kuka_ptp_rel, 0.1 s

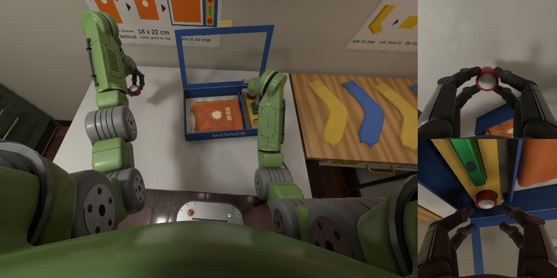R joints -5 8 20 95 146 100 66, 654 -160 86, 65 1 -76, 4 100 4, 47, tips 18 -31 147, 18 31 147, -18 31 147, -18 -31 146. L joints 18 20 62 29 122 145 -104, 585 358 119, 0 0 -100, 88 -47 0, 21, tips 18 18 146, 18 -19 146, -18 -19 146, -18 18 146. Torso joints 652. Base. Camera 96 5 677, 44 3 -90, 7 -100 0

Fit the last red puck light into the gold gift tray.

R: PTP_REL {A1 0.01, A2 -0.18, A3 0.84, A4 0.58, A5 -0.77, A6 1.69, A7 -0.86}
R: GRIP(47.1)
L: GRIP(6.2)
